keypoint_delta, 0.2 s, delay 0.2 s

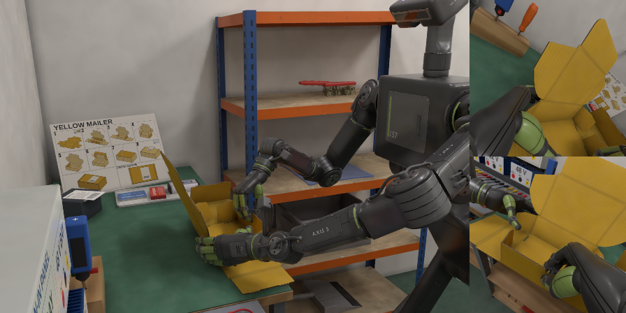R 39 497 1130, 9 95 -28, -90 -5 -44, 0, tips 16 44 122, 22 56 125, 4 55 124, -12 53 121, -27 54 109. L -40 482 989, -18 24 95, 96 -15 22, 96, tips 16 19 119, 21 -114 119, 4 -113 121, -13 -114 118, -28 -110 98. Base. Camera 556, -1 27 96, 100 3 0

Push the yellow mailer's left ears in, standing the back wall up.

R499500500501501500501501500t502531481i498475486m501492496r501496498l499500500 L534499521475497507482503485t500504499i500496497m500496499r500497498l500496496 B500500500
